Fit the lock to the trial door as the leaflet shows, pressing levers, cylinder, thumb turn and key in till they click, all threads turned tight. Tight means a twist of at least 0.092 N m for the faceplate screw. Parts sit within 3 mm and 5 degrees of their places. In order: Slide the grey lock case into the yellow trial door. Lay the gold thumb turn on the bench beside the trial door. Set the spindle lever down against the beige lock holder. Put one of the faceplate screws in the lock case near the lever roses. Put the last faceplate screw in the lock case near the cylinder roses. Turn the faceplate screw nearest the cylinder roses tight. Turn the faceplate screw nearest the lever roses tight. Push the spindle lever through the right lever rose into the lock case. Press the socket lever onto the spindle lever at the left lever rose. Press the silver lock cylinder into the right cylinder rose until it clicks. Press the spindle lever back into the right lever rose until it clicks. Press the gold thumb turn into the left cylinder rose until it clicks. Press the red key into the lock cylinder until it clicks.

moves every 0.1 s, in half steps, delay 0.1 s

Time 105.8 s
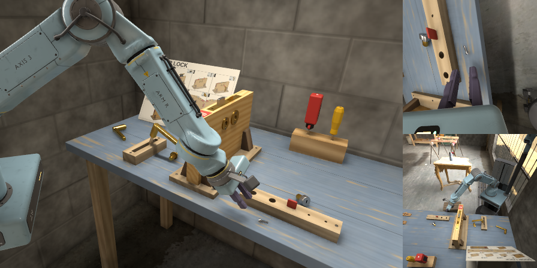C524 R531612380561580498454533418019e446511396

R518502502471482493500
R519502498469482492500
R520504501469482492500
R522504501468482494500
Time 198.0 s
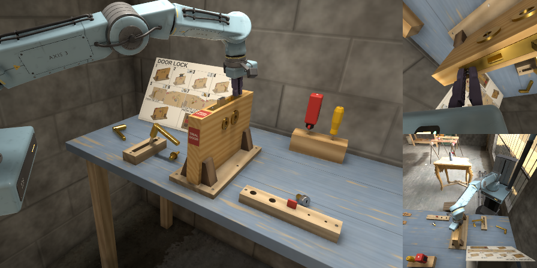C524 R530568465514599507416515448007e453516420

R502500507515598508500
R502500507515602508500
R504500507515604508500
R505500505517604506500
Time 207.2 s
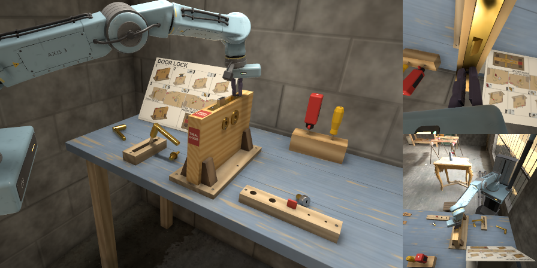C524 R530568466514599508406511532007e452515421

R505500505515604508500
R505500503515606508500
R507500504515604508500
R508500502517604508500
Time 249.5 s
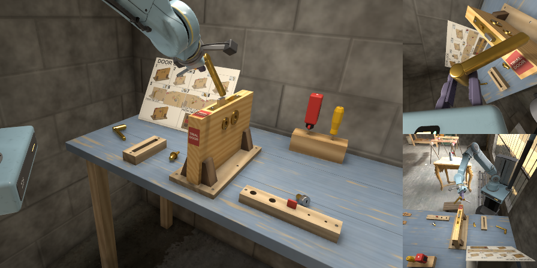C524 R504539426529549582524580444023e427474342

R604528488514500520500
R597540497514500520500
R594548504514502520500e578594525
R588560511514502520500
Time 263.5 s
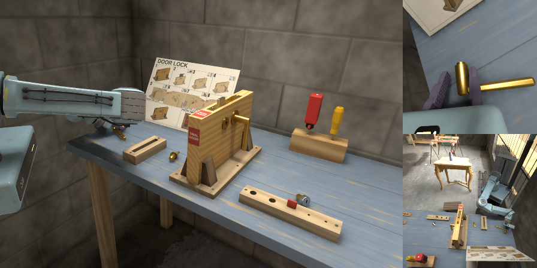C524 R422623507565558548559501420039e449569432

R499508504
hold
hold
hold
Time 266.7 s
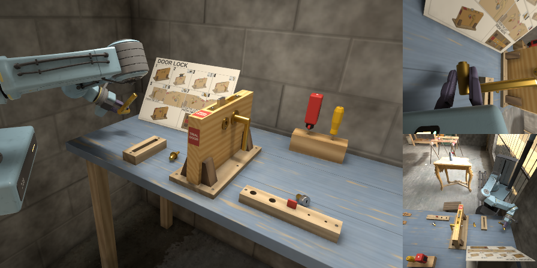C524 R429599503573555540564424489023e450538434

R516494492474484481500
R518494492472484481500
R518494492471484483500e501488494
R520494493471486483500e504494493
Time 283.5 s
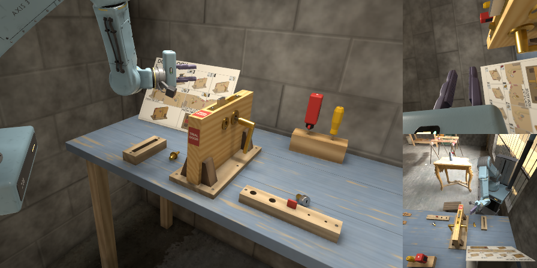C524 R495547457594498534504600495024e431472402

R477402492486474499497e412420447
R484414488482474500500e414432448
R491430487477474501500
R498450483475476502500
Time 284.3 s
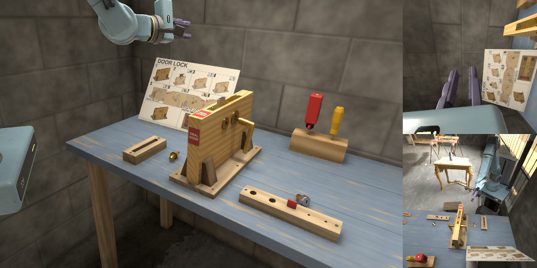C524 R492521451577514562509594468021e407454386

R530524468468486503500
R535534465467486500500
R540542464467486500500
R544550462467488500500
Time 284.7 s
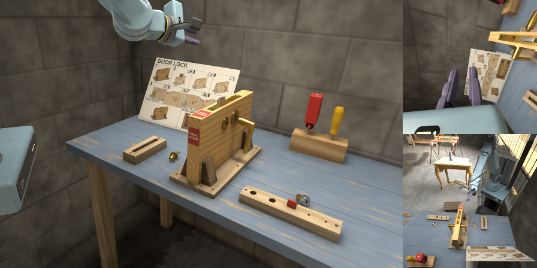C524 R498526445570530565513584447021e409455382

R547556460465490500500
R552562457465492500500
R557566454465492500500
R559572453466494498500e559540486
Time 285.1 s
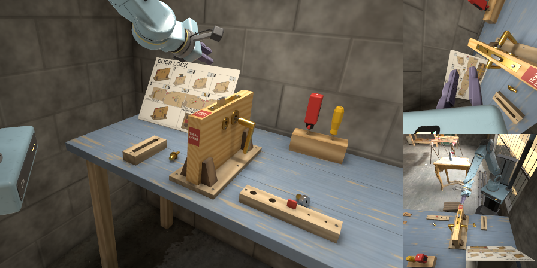C524 R510539435564548559518565427021e422462379

R561574451466494498500e560544492
R561574453468494496500e558546500
R562574456468496496500
R564576456468498496500
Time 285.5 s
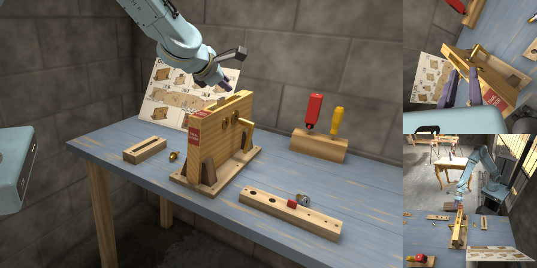C524 R523556424563561548524544414021e434472378

R566576457468498494500
R566574457470496495500
R568574459470498495500
R568574457473498493500
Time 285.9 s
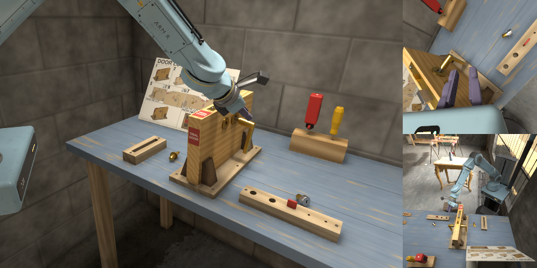C524 R538572414564568534527522406021e446485381

R567574463473498493500
R569574461473498491500
R571574464473498491500
R572574468473498491500e546594491
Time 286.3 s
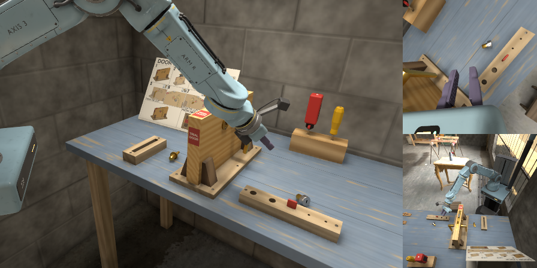C524 R552589406567571521529501404021e457502385

R574574467473498491500e546608464
R574572467473498491500e541618467
R567566471478498490500e530614485
R543542484485500492500e516576494
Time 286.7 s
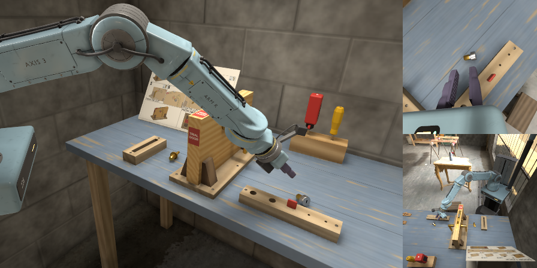C524 R565603399571570509530482406021e464520379

R516514496e506528501
Re500502500
Re500500498
Re500500500
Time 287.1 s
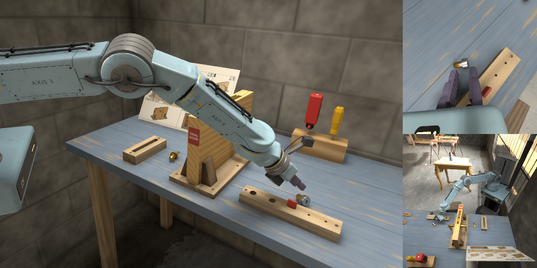C524 R571609397573568505529475408021e466530378

hold
hold
R508516500501498502500
R517532498503496503500
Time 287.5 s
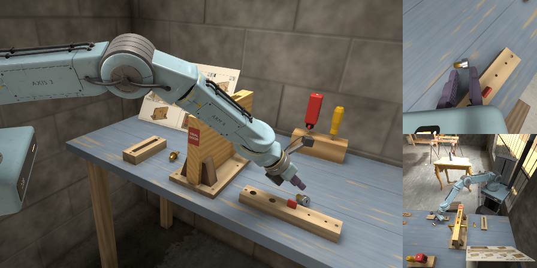C524 R571609397573568505529475408021e466530378

R520540495
R516536500
R512530503
R508524500
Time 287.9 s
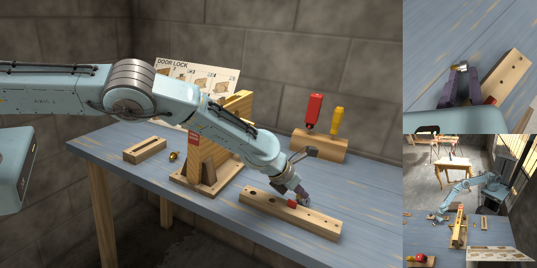C524 R574616397572569507531477408021e467542375

R503512503
hold
R499502504
hold
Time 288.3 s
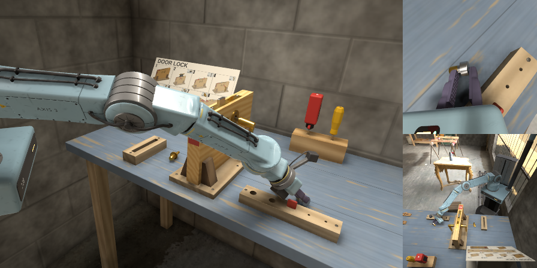C524 R575620397572569507531477408021e467547375

hold
R500500500500500500479
hold
hold
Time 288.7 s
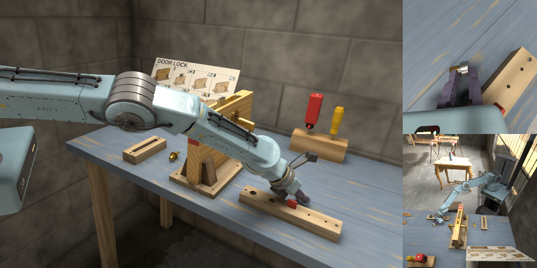C524 R575620398572569507531477408014e467547375

hold
hold
hold
hold
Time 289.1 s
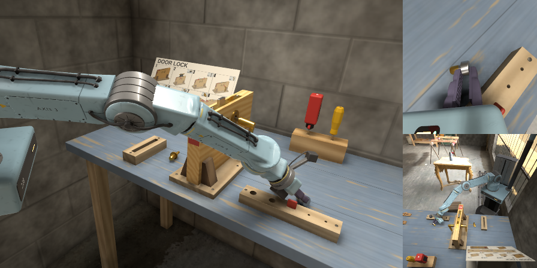C524 R575620398572569507531477408013e467547375

hold
R500460498
R500428498
R498442500
R498484501
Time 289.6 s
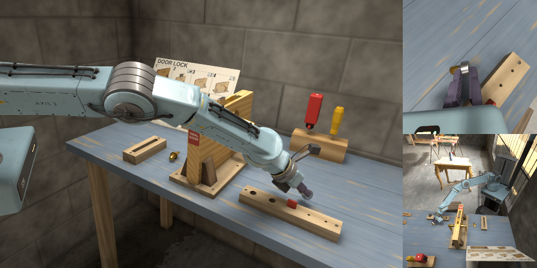C524 R575612397572569507531476408013e467540374

R501500502
hold
hold
R489464493500502500500
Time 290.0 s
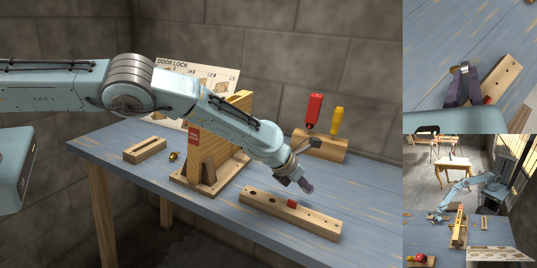C524 R575610397572569507531477408013e467538374

R477430486500504500500
R457422475500504500500
R445446466500506502500
R452468470
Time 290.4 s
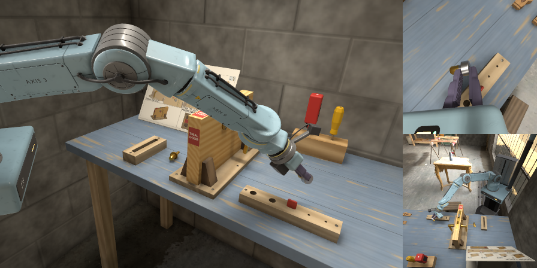C524 R569597394572569505529477407013e463516374

R466488479e485452521
R473500483500502502500e490472500
R475498486e492480475
R475496484500502500500e493484463
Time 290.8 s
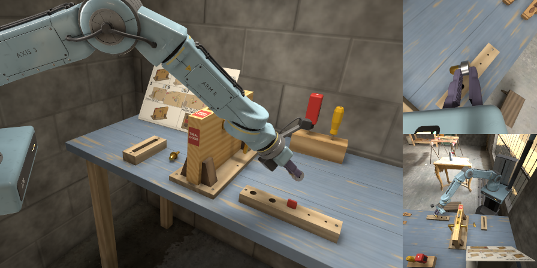C524 R561594389572570504527476407013e460508374

R477496486500502500500e492486459
R469502484498502500500e491490446
R453514474498502500500e487492429
R441524465500504500500e483496418
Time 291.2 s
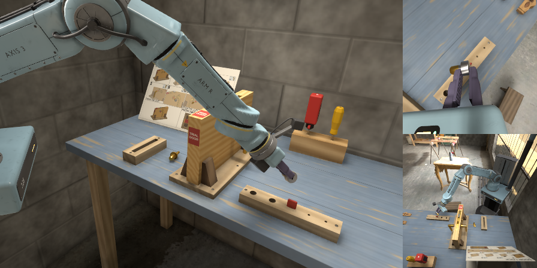C524 R555594385572569502526476407013e457506362

R439540464500504500500
R446558468498504500500
R462576478498504500500
R479580487500504500500
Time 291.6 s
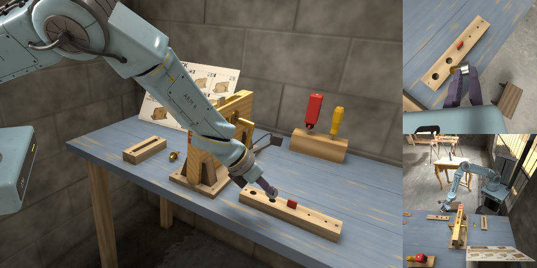C524 R542604378572569499523475406013e457511349

R489568495
R495548497
R498528500
R500516500
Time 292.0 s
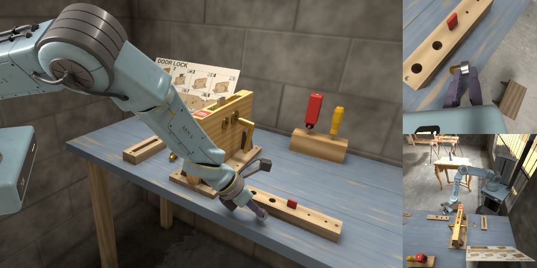C524 R540618377572569498521475405013e459521347

hold
R500502500
hold
hold
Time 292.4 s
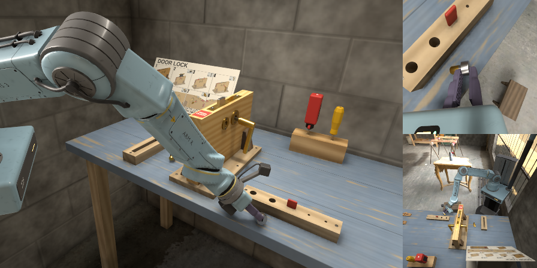C524 R540619377572569498521475405013e459521347

R500500498500500500510
R500500498500500500507
hold
hold
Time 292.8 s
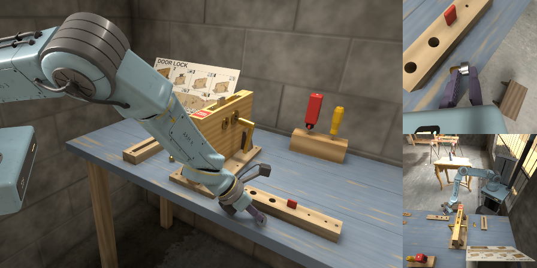C524 R540619377572569498521475405021e459521347

hold
R500498498
R499494496
R493478496
R486460499
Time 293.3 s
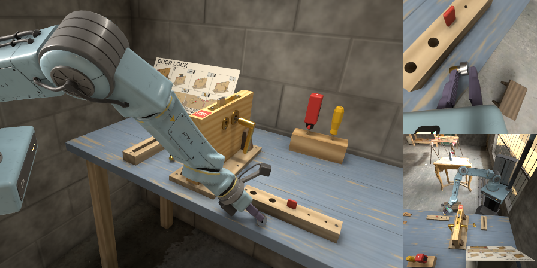C524 R540618376572569498521475405021e459521346

R482450500
R482454500e483462492
R489472501e489478493
Re496492499
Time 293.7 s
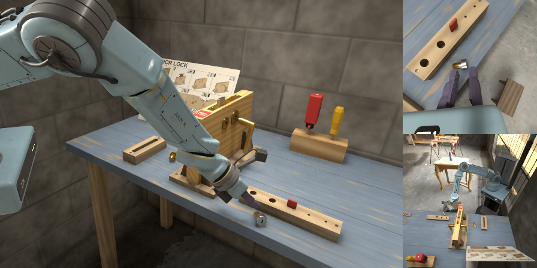C524 R536608376572569498521475405021e455512345

hold
hold
R500500498509512506506
R501502496518522513511
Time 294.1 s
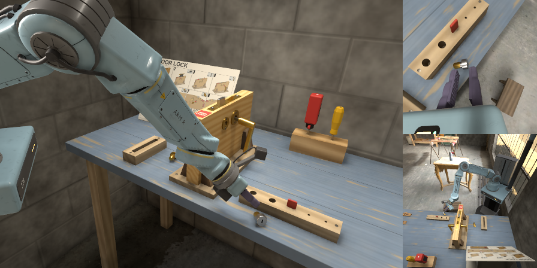C524 R536608376571571497518478404023e455511346

R500502498521526515500
R500502498521528515506
R500502498521528515500
R499504496521526515505
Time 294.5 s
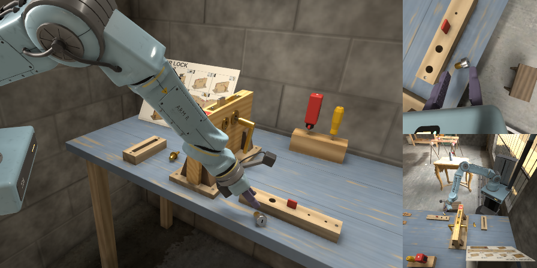C524 R536609375561579496500495400038e455509349

R500502498521526515500e502498509
R500502498520526517500
R500502498520526517500
R501502496521528515500e501518480
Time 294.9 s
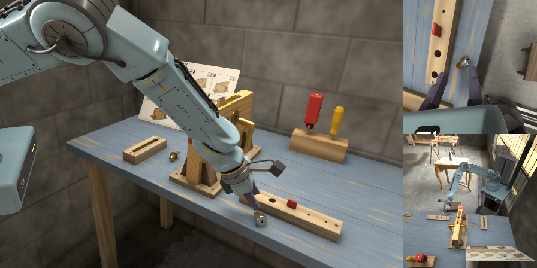C524 R537609375552585497483508402043e456509350

R499502498521528515500
R499502498521526515500
R500502498519526515500
R500504498521526515500
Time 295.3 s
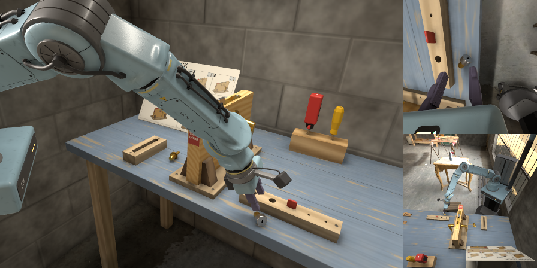C524 R536609374542591501461519410043e456512346

R502502499521526515500
R500502498521526515500
R502502500521526515500
R500502498520526517500
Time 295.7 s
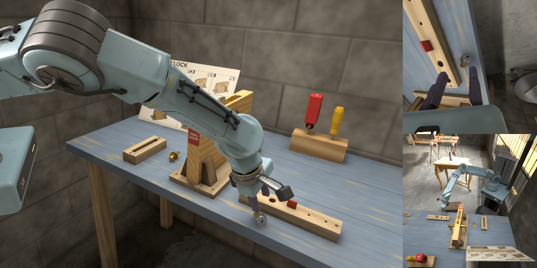C524 R537610374532594509442527423043e456518342

R502502500520528517500
R502502500521528515500
R502502499521526515500
R500504498521526515500
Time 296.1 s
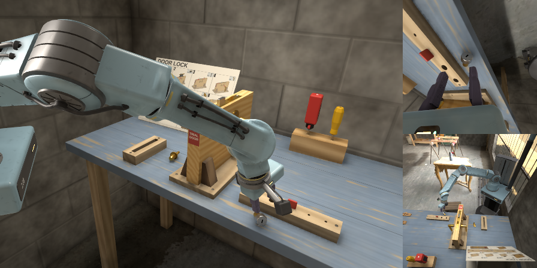C524 R537611374522596519422529444043e457525338

R500504500521526515500
R500504500521526515500
R502504500521526515500
R502502500519524515500
